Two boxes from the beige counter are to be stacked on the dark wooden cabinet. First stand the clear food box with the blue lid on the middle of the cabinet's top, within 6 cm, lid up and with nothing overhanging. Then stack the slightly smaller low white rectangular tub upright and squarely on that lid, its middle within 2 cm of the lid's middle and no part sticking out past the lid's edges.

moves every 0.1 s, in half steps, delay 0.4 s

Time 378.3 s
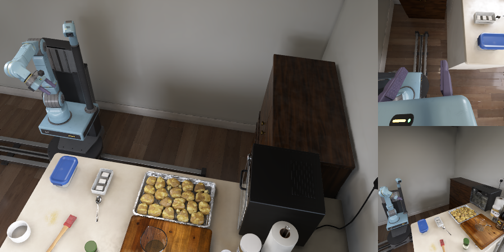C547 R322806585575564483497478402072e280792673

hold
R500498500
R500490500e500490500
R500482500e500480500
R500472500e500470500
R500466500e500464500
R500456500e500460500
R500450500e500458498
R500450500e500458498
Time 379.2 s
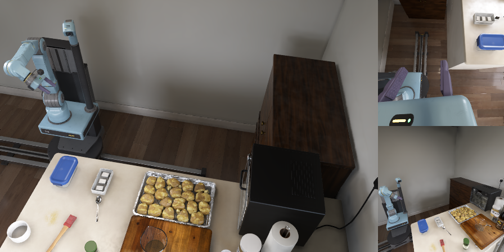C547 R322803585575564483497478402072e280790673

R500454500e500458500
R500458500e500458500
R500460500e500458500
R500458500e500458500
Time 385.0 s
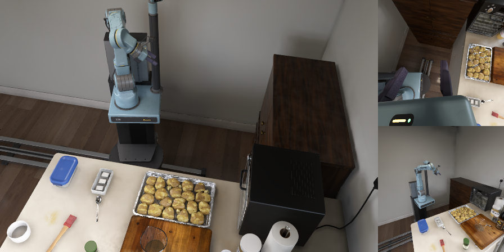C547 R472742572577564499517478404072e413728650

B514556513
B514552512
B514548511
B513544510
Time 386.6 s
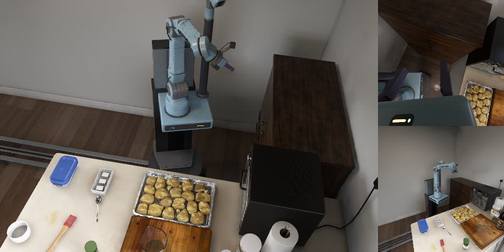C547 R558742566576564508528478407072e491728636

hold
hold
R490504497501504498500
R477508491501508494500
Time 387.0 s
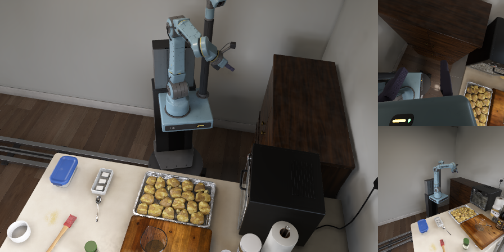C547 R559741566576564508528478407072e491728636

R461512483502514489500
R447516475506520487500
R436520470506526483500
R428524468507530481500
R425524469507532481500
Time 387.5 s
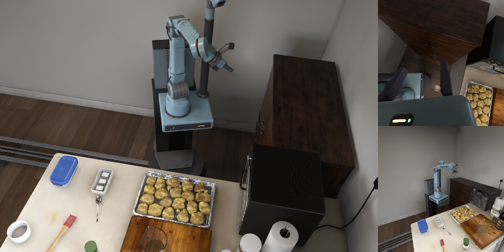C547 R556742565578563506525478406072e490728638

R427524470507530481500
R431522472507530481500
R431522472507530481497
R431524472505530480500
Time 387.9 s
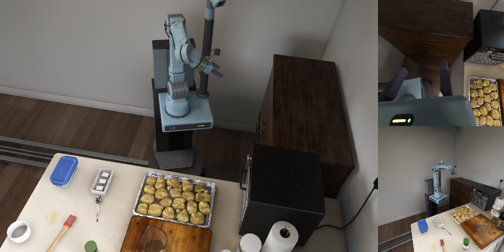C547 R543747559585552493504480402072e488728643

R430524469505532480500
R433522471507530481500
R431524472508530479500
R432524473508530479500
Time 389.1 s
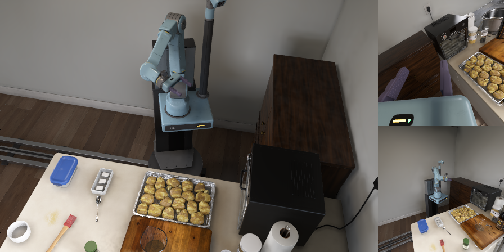C547 R497762542578518440438511423069e488728644

R424530479508530479500
R423530481508530479500
R424532482509530477500
R423534481509530477500
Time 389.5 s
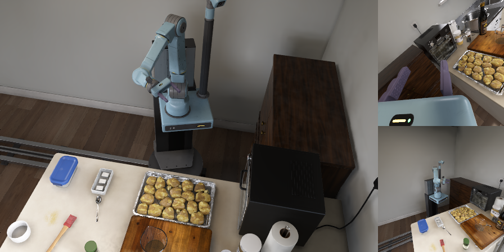C547 R481768537565511425425526439066e488728638

R420536482509528477497
R416538484509528477500
R412540486511528478500
R411542488511528478500
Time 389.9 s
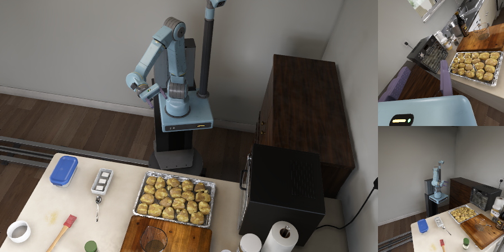C547 R465775533548507412419542459066e487728629

R410546490509528477500
R406550492510528476500
R405552494510526476500
R404556500510526476500
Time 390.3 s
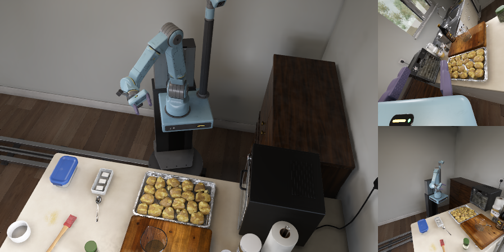C547 R446783529529507405421558480066e483729616

R402560503510524476497
R406560508508520475500e451542430
R410562513508518475500
R413564520510516476500
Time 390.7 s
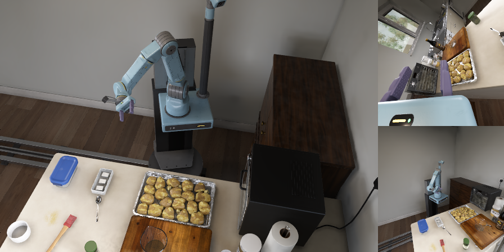C547 R426794527511511401431573500063e477734602

R413566524508514475500
R413570527508514475500
R419570526508512475497
R420572524508512475500
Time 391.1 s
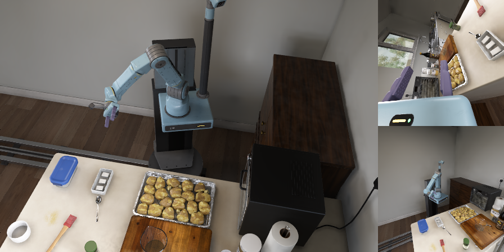C547 R405807529498517402448584516060e466743587

R419574521508514475496
R424576517507514476500
R426578514507512476500
R428582507509512477500
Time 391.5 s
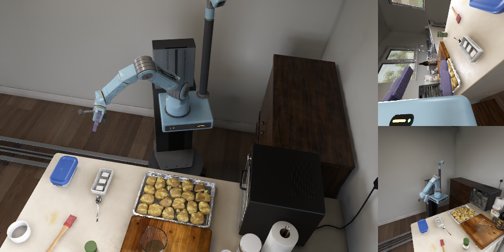C547 R387822535493525403467591526060e450754579

R433584499508514479500
R446580488508514484500e465578469
R461570479506510487500
R479552478505508491500
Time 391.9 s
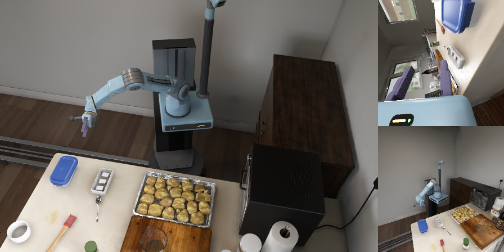C547 R370839539489532406488593534056e436769574

R489532484
R497512489500502500500
R500504496
hold
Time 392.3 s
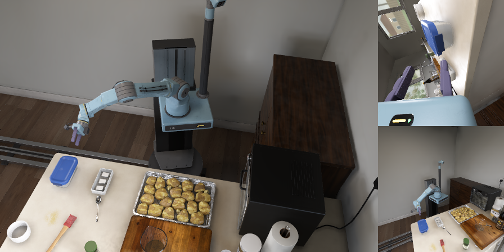C547 R357856537486539409504592539056e427785569

hold
hold
hold
R498502487
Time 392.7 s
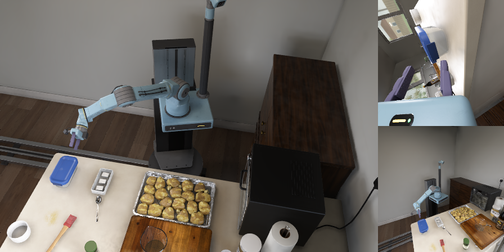C547 R356861535484540410507591540056e426789567

R498506473
R499512460502502501500
R499512452
R497514451
R494516456500500500497
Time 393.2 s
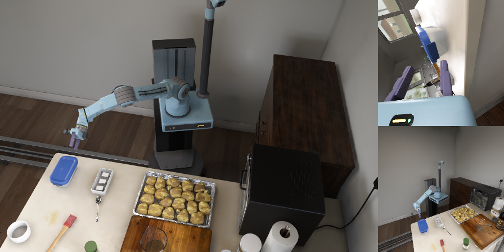C547 R356860534484540410507591540056e426789566

R496514465e505524484
R498510473500502500486e508520484
R498498485
R497490493
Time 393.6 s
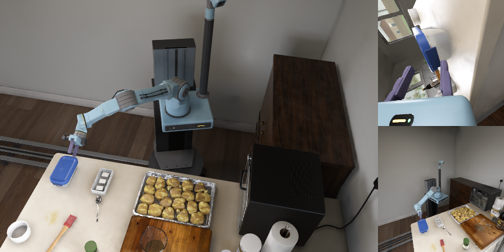C547 R355863524483541410507591541056e428793562

R498492499
hold
hold
R500498500500500500460
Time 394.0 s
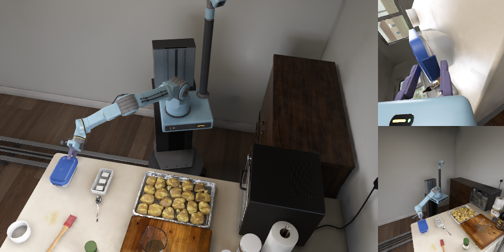C547 R354865518483541411507591541042e430797560

R500500500500500500460
R500500500500500500460
hold
hold
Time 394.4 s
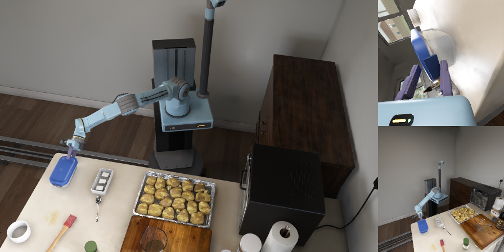C547 R354864518483541411507591541042e430796560

hold
R500498500
R500490500
R500480500
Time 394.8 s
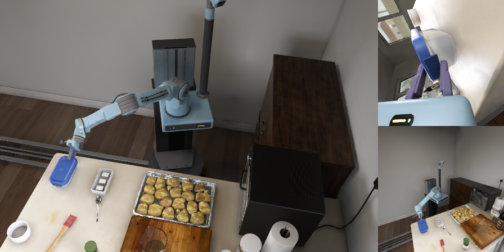C547 R354864518483541410507591540028e430796560

R500464500
R500448500
R502436501
R500428500
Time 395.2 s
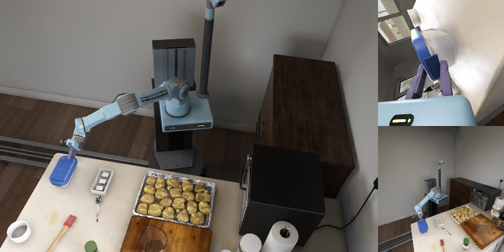C547 R354863518483542411507591541028e430796560

R500434500e516466508
R500442500497498501500e515472507
R500458500
R498472499
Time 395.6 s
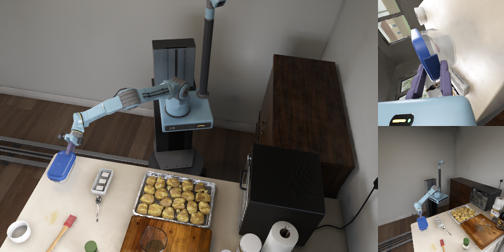C547 R354851518483542411507591541028e432789561

R500488500
hold
hold
hold
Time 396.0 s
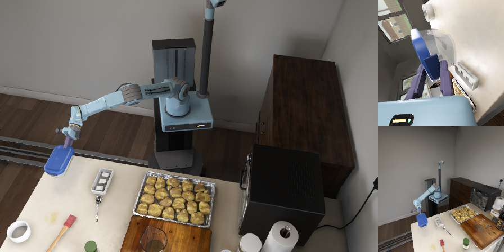C547 R354840518483541410507591540028e435782563

R509490494500498500500
R521480489500494500500
R539464482500488500500
R556454478500484500500
R575444473498478499500
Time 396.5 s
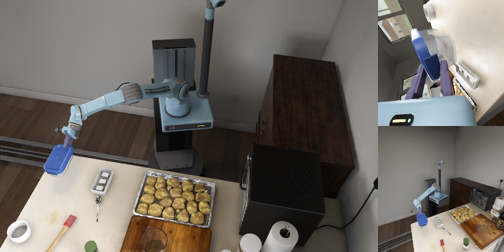C547 R354839518483541410507591540028e435781564

R589438470498472499500
R592438472500472500500
R598438473500470500500e551452512
R600438474500470500500
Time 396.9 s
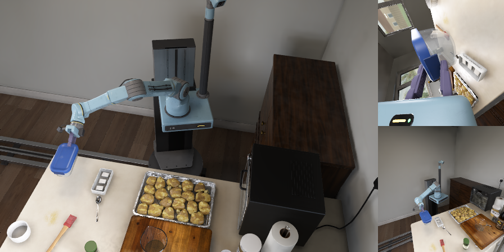C547 R364831514493541409503591541028e440775564

R599442476498470499500
R602442478498468499500
R604442479500468500500
R605442477500468500500
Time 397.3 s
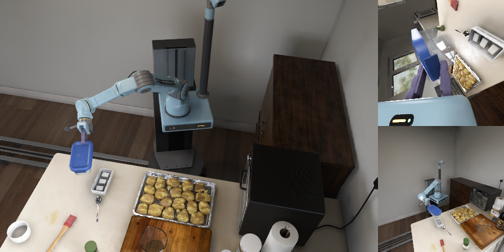C547 R385817507512541410494591541028e451764567

R606444480498468499500
R605446482498468499500
R605446485501468498500
R604448486501468498500
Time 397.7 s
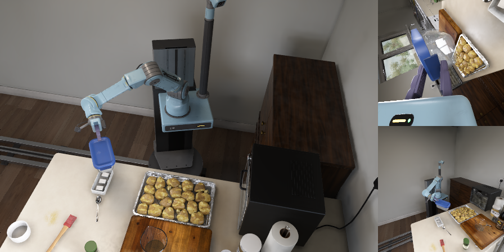C547 R407805502533541415484591538028e461755572

R608450488498468499500
R610452492498470499500
R609454494500470500500
R611456498500470500500
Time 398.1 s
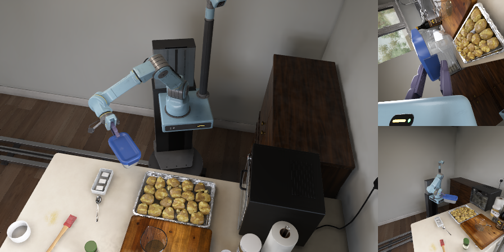C547 R430793499552541425476591534028e469748577

R609458501499472497500
R609460506499472497500
R612462508500470500500
R611464509500472500500
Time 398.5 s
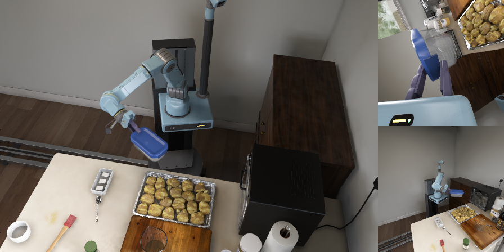C547 R454783497568541439469591527028e477743581

R612466512499474497500
R610472515499474497500
R611474518500474500500
R609476522500476500500
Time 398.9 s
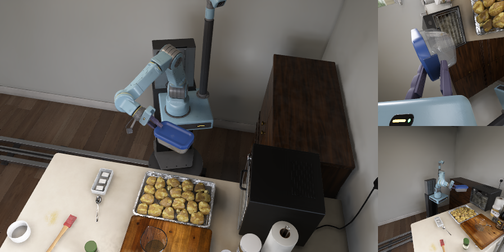C547 R479775498579541456464591520028e484740586

R613476526500476500500
R611480530500476500500
R611482533501476498500
R610486534499478497500
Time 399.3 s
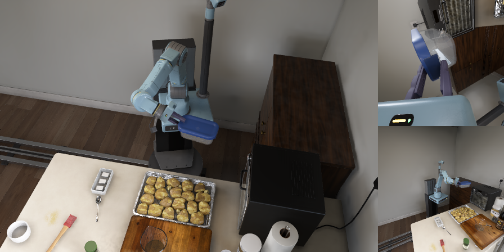C547 R503768501587541472461591513028e490737590

R606486537499480497500
R606488541500482500500
R608492542500482500500
R606494546501484498500
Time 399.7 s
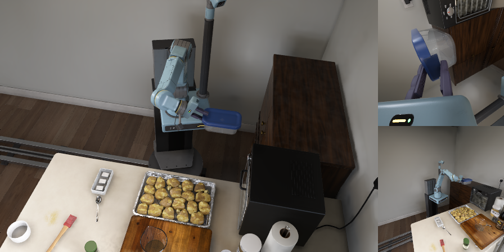C547 R528764508590541488459591506028e497736593

R605494547501486498500
R601496550500488500500
R600500551500488500500
R599502556501488498500
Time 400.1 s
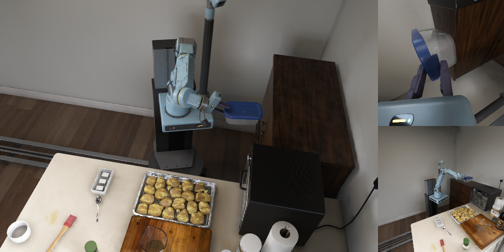C547 R549763516591541499459591501028e502734597

R600502559499490497500
R595504560498494499500
R594508562500494500500
R594510564501494498500
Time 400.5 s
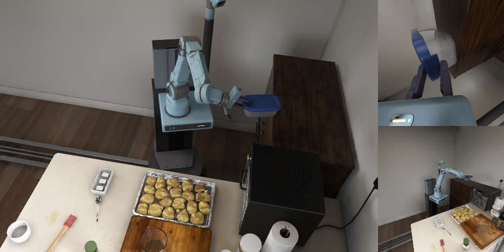C547 R574762528590541510459591496028e507734601

R593512566501496498500
R590514567
R589516568500498500500
R588520567500496500500
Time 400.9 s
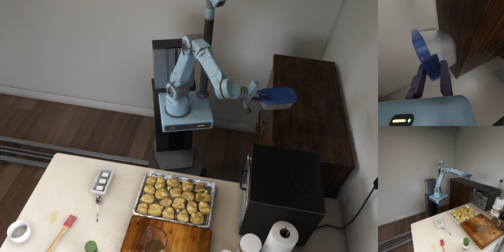C547 R596764541590541515459591494028e512733606

R585524568e536506515
R584530570501498498500e540508515
R583536572
R578540568
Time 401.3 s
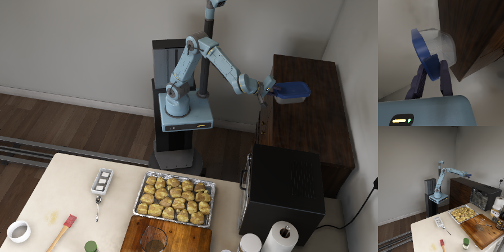C547 R616767556590541517459591493028e517734609

R577546570500498500500
R572552570
R565558566
R552556560
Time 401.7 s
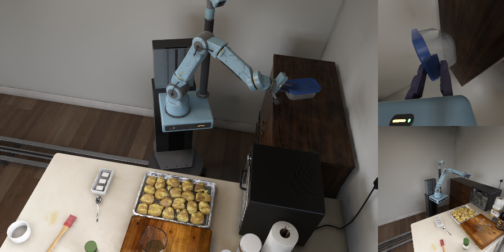C547 R632773569589541518460591493028e525735612

R538550549
R526538534
R515524521
R506512509
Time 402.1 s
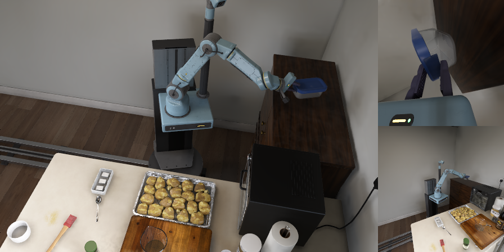C547 R650786586589541519459591492028e535739613

R501504503501500498500
R500500500
hold
hold
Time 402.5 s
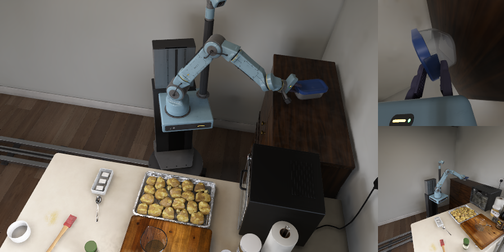C547 R655793593589541519459591492028e540741614

hold
R501510494499500497500
R506522487498502496500
R506532487
R502534492498500499500
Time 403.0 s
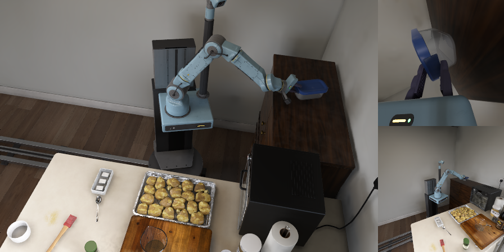C547 R655794593589541519460591493028e541741614

R500530496
R499520497
R499510502
hold
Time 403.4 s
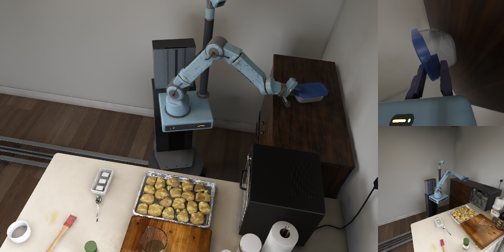C547 R656799591590540518461592492028e542743613

hold
R500502500501500503525
hold
hold
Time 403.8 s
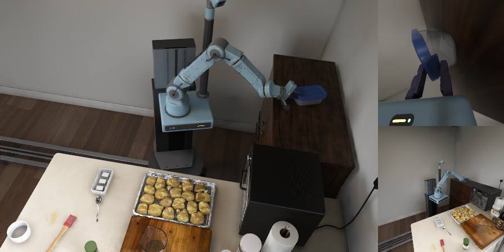C547 R656802591590539518462592492028e544744612

hold
hold
R494502499
R485504498
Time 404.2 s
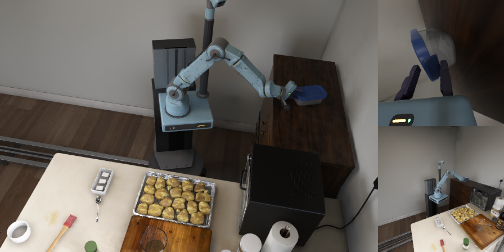C547 R656803591590540518461592492050e544744612

R468494495
R454482491
R448474489
R451472489
